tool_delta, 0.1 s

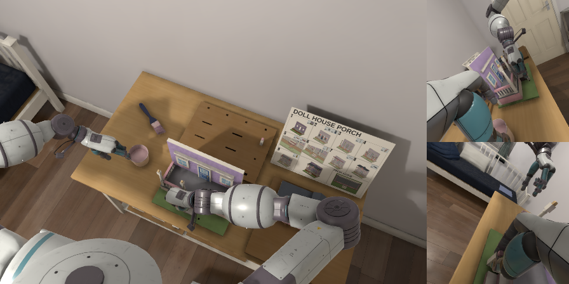R -148 1375 396, -5 100 3, -85 -6 52, 0, tips 21 46 153, 24 73 155, 9 56 79. L -393 1267 569, 26 97 -2, -96 26 9, 46, tips 21 -12 153, 21 -103 154, 9 -54 93. Base. Camera 1441, 0 89 45, 100 0 0

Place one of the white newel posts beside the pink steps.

R499500503500500500500t503517494i503485495m500500500 L500500500500500500501i500500500m500500499 B500500500
